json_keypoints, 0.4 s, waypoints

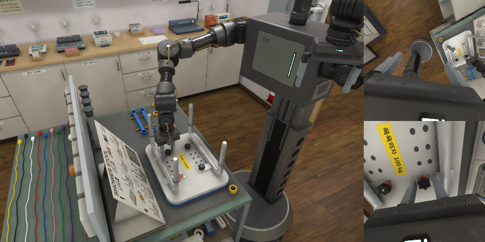R 555 -171 64, 0 0 -100, 99 -10 0, 41. L 302 280 557, 0 0 -100, 64 -76 0, 110. Base. Camera 937 553 876, -43 -67 -61, -84 54 -1
{"right": {"points": [554.8, -171.0, 183.9, 524.9, -168.3, 63.8, 585.2, -174.6, 63.9]}, "left": {"points": [302.1, 280.4, 677.4, 343.6, 230.8, 557.3, 259.8, 330.2, 557.6]}, "base": [0.0, 0.0, 0.000]}

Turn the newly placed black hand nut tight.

{"right": {"points": [553.9, -171.2, 183.8, 534.6, -179.4, 63.7, 574.3, -163.9, 63.8]}, "left": {"points": [302.1, 280.5, 677.4, 343.7, 230.8, 557.2, 259.9, 330.2, 557.5]}, "base": [-0.1, 0.0, 0.000]}
